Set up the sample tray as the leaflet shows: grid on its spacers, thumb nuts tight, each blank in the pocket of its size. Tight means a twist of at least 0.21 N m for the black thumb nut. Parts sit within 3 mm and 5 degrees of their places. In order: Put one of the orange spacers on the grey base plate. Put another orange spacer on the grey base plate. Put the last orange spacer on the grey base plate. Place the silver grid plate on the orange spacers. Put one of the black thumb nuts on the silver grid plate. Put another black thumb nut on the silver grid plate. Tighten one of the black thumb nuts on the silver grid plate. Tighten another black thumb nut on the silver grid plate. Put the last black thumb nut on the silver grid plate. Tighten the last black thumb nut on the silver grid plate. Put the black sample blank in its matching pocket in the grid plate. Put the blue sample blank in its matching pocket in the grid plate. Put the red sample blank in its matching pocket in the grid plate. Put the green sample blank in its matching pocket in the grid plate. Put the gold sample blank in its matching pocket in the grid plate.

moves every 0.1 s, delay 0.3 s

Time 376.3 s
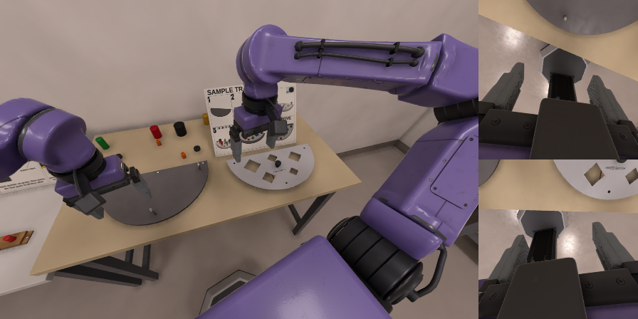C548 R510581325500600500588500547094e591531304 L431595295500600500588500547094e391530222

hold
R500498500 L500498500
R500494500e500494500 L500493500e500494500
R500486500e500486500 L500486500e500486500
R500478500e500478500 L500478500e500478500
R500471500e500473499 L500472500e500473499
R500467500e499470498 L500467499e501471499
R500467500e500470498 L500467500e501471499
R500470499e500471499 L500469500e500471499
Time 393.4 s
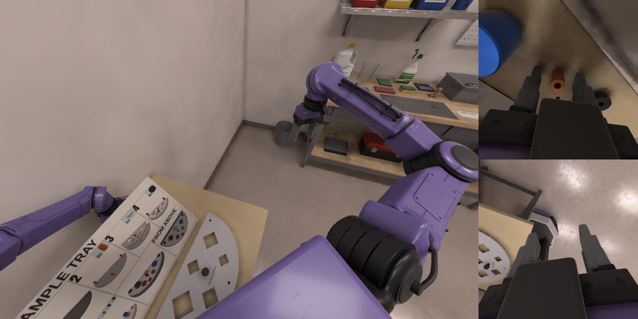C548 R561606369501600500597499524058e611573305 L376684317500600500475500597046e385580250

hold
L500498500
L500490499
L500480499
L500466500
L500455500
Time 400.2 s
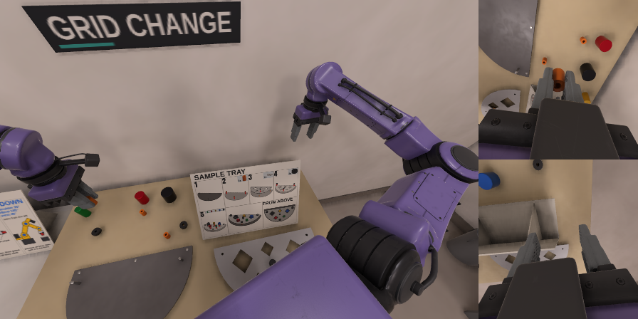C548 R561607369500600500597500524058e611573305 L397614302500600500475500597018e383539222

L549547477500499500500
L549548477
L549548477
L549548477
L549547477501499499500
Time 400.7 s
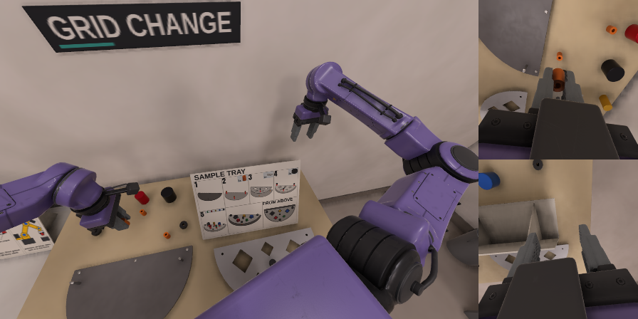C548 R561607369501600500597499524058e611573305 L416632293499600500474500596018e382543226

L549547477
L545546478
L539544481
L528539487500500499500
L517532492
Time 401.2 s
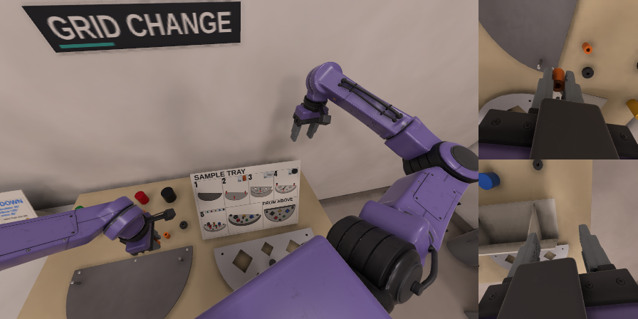C548 R561607369501600500597499524058e611573305 L434650285499600500473500596018e385547237

L508521496
hold
hold
hold
hold
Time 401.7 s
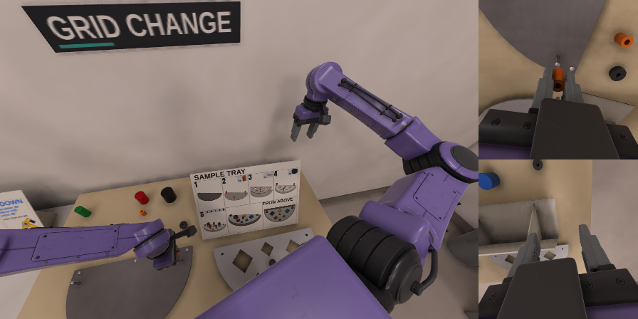C548 R561607369501600500597499524058e611573305 L445666279500600500472500596018e389555249

L500500500500499500500
hold
hold
hold
L499504500
L499509501
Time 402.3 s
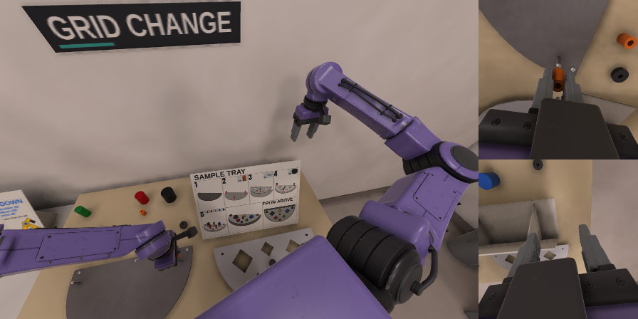C548 R561607369501600500597499524058e611573305 L445666279500600500471500596018e389556250

L499513501
L500514501
L500514500
L500515499
L499517499
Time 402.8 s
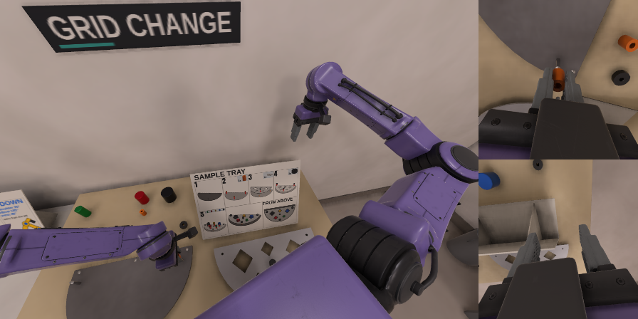C548 R561607369501600500597499524058e611573305 L445669279500600500471500596018e389557251

L499520500
L499521500
L500521500
L500517500
L500512500
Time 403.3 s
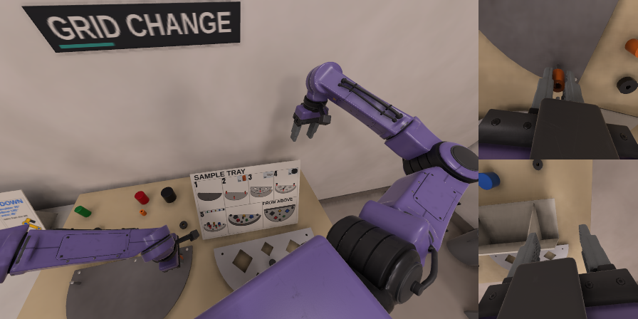C548 R561607369501600500597499524058e611573305 L445677279500600500471500596018e391563254

L500507500
hold
hold
hold
hold
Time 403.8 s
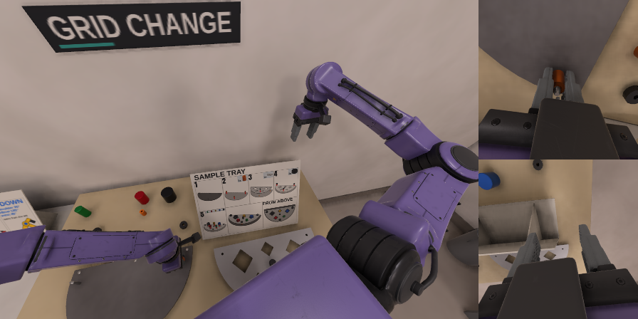C548 R561607369500600500597499524058e611573305 L445681279500600500471500596018e391566256

L500500500500500500519
hold
hold
hold
L500494500
L500485500
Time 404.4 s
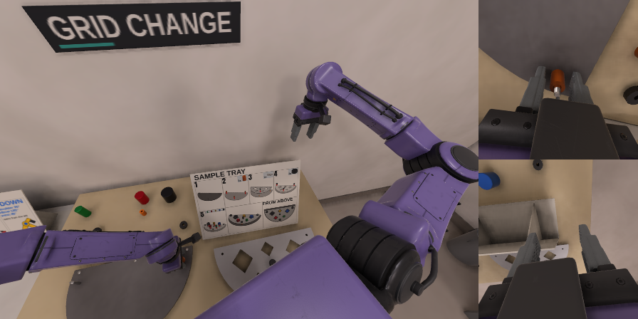C548 R561607369501600500597499524058e611573305 L445682279500600500471500596037e391566256

L498472501
L495459503
L485455512
L471462524
L458475535
L449488543
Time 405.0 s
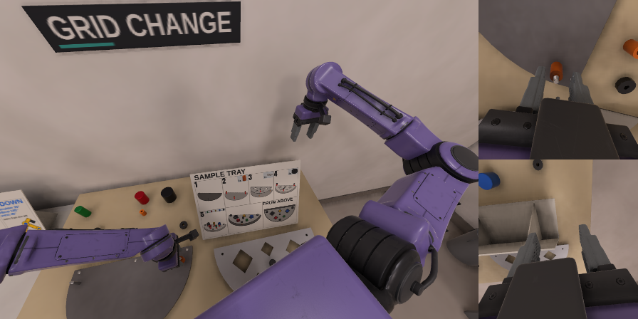C548 R561607369500600500597500524058e611573305 L443670280500600500471500596037e389558251

L445497546500500500509
L444501546
L444503546
L445503546
L445505546
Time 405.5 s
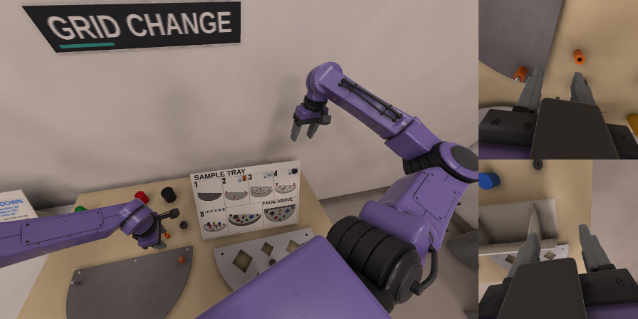C548 R561607369501600500597499524058e611573305 L425664297501600500471500596046e385556244

L446508546
L448512544
L451517540
L459518533
L469518525
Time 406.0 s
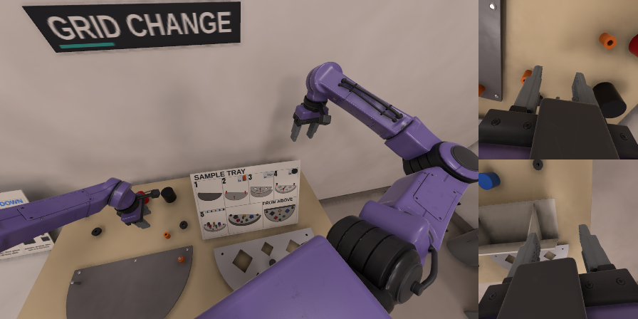C548 R561607369500600500597499524058e611573305 L403667315501600500471501596046e386564248

L481514516
L491509509
L497504504
hold
hold
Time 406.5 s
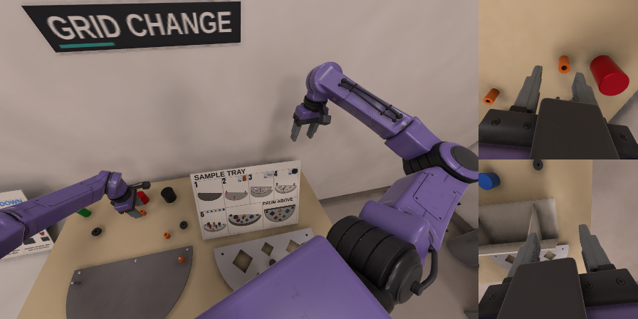C548 R561607369501600500597499524058e611573305 L391673325501600500472501596046e389574254

hold
L498508501
L497516503
L498523503
L499524503
L500520501
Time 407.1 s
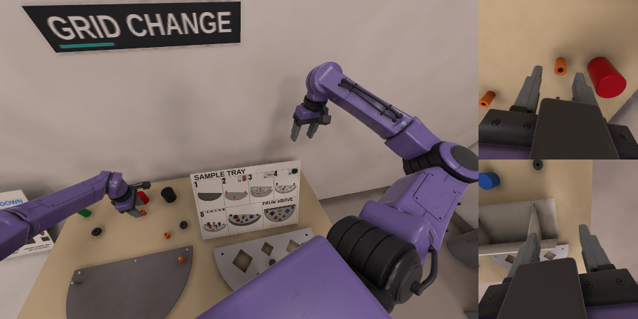C548 R561607369501600500597499524058e611573305 L390675326500600500472500596046e389576255

L500516500
L500509500
L500505500
L500502500
hold
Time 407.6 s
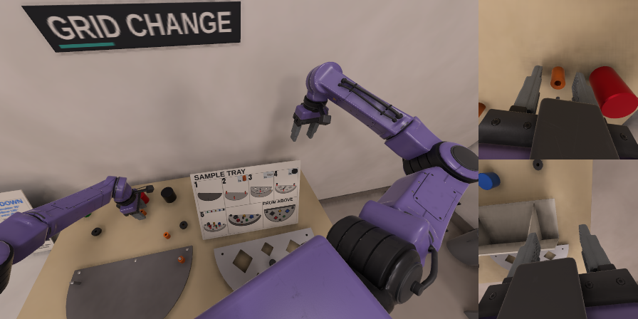C548 R561607369501600500597499524058e611573305 L390683327500600500472500596046e391581257

hold
L500500500500500500460
L500500500500500500460
L500500500500500500475
hold
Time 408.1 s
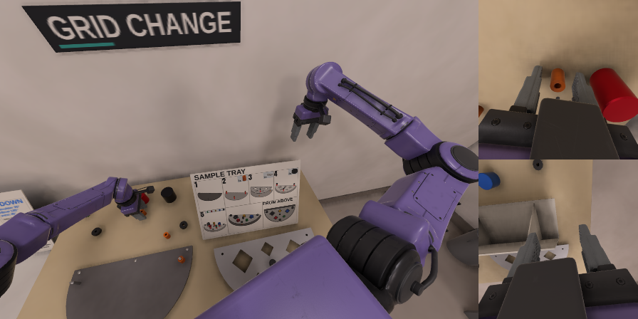C548 R561607369501600500597499524058e611573305 L390684327500600500472500596025e391582257

L500497500
L500491499
L500482499
L500473500
L500469500
L499471500
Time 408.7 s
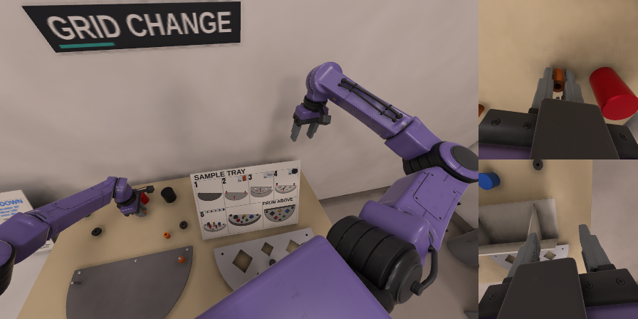C548 R561607369501600500597499524058e611573305 L390682326500600500472500596018e391580256

L500479499
L500488500
hold
hold
hold
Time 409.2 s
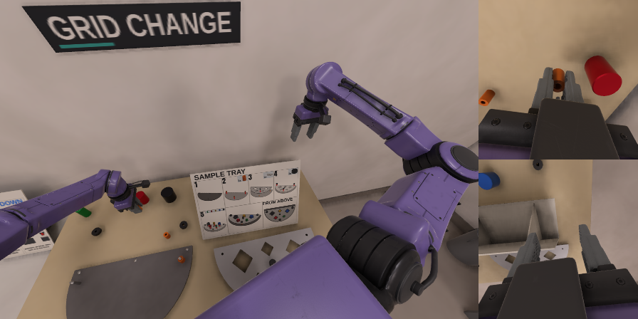C548 R561607369501600500597499524058e611573305 L390672327500600500472500596018e389573254

L496496492499500502500
L491491482499500503500e493484491
L484485469499500504500
L479482458499501504500
L475481447498501504500
L472483440498501505500
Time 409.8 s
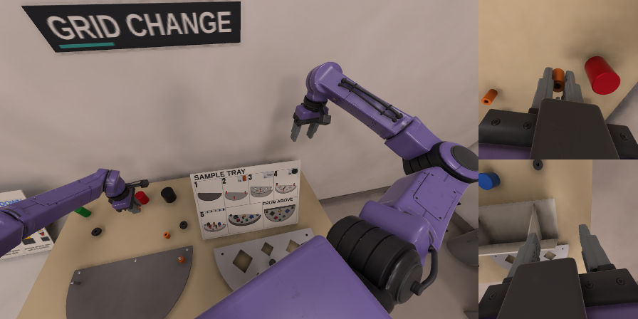C548 R561607369500600500597500524058e611573305 L388670324498600500472500596018e387569251

L470486437498500505500
L469489436498501505500
L469492435
L469494434
L469495434
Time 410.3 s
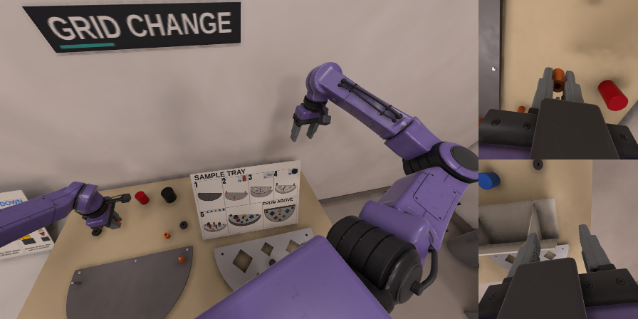C548 R561607369500600500597500524058e611573305 L377663302492600499473499596018e378559232

L470495435
L472498438499501500500
L476502445
L482510458
L488515473
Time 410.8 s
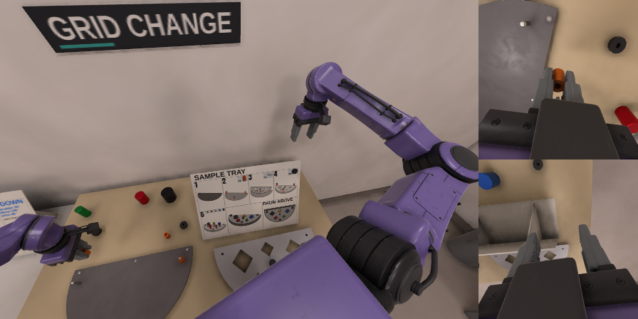C548 R561607369500600500597500524058e611573305 L365660276490599498473499596018e373558206

L493513486
L497508495499501500500
hold
hold
hold
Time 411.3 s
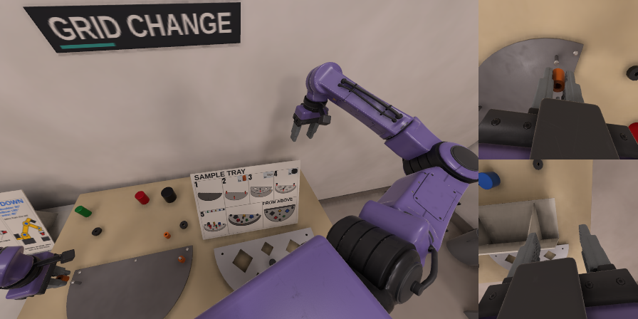C548 R561607369500600500597499524058e611573306 L359664263490599498474500597018e373561196

L500505499
L501511500
L501515500
L501515500
L500514500
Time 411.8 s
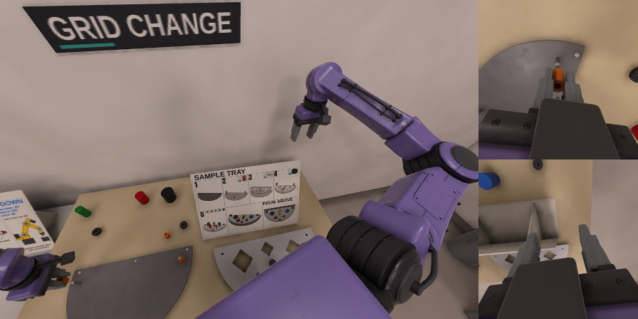C548 R561607369500600500597499524058e611573305 L359665263490599497475500597018e373561196

L500515500
L500517500
L500521500
L500527500
L499533499
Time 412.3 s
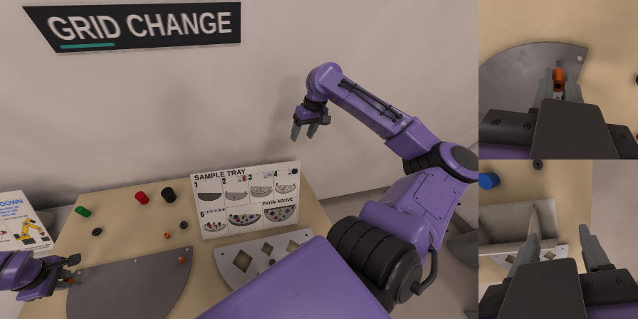C548 R561607369501600500597499524058e611573305 L359671262490599497475500597018e372563199

L499529499
L500525499
L497503502500500500500
L497502502499500499500
L497497502
